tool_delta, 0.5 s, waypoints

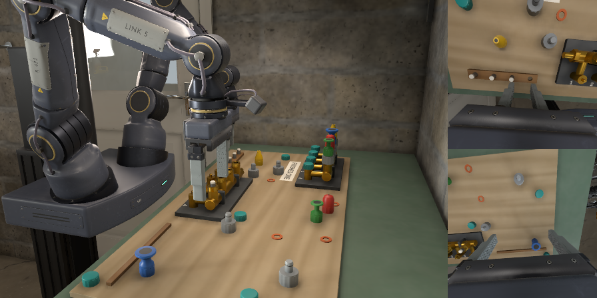R -28 251 669, 0 100 0, -32 0 -95, 110. L 7 345 1283, 0 100 0, -32 0 -95, 34. Base. Camera 447, -1 27 96, 100 3 0

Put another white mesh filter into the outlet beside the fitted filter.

R500500500 L494466518501500500500 B500500500
